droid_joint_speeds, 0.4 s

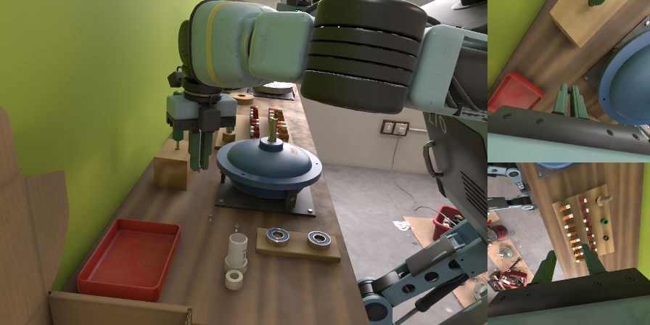R joints 146 70 -92 120 -69 105 -34, 398 -334 252, 0 1 -100, 100 -5 0, 50. L joints 127 19 -101 80 -81 82 0, 572 83 101, 0 -1 -100, -87 -50 0, 8. Torso joints 375. Base. Camera 484 689 387, 1 -91 -42, -99 -6 9

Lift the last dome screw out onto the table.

[0.00, 0.00, 0.00, 0.00, 0.00, 0.00, 0.00, 0.55, -0.24, 0.03, -0.10, -0.07, -0.17, -0.20, -0.08, 0.94, 0.000, 0.000, 0.000, 0.000]
